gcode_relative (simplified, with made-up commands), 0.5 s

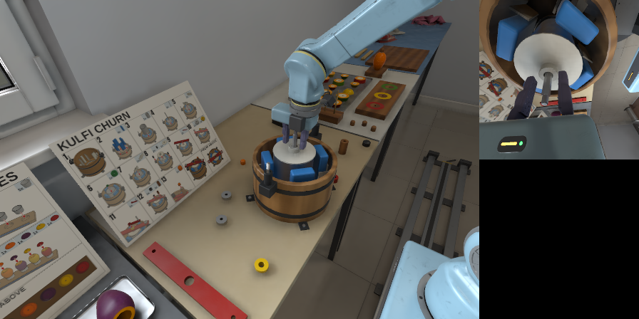R 471 -104 188, 0 0 -100, -100 0 0, 37. Base. Camera 243 393 564, 52 -59 -62, -78 -62 -6

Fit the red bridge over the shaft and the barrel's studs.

G91 G1 X2.9 Y12.6 Z59.9 A0.0 B-0.1 C-2.0 S36.8
